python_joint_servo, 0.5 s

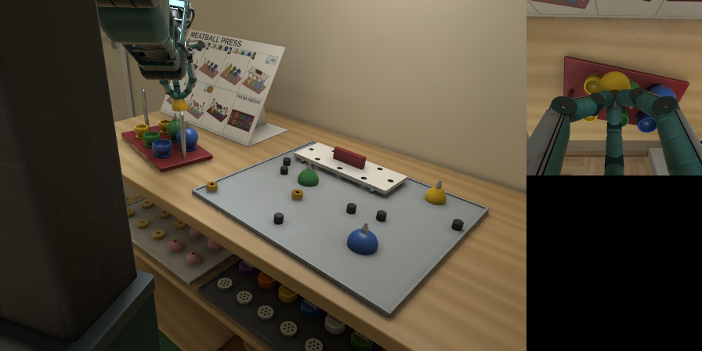R joints -24 55 56 9 -72 166, 645 273 140, 1 -1 -100, -78 -62 0, 6, tips 0 -10 152, 11 6 152, -9 5 152. Torso joints 701. Base. Camera -317 -308 468, 84 28 -47, 33 -94 3
arm.servo_j([-0.427, 0.966, 0.971, 0.157, -1.256, 2.894])
arm.gripper.move(0.006)
arm.move_thumb(0.000, -0.010, 0.152)
arm.move_index(0.011, 0.006, 0.152)
arm.move_middle(-0.009, 0.005, 0.152)
torso.move(0.701)
base.move(0.000, 0.000, 0.000)

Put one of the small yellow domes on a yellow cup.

arm.servo_j([-0.492, 1.036, 0.759, 0.163, -1.120, 2.894])
arm.gripper.move(0.000)
arm.move_thumb(0.000, 0.000, 0.147)
arm.move_index(-0.001, -0.001, 0.145)
arm.move_middle(0.004, -0.002, 0.144)
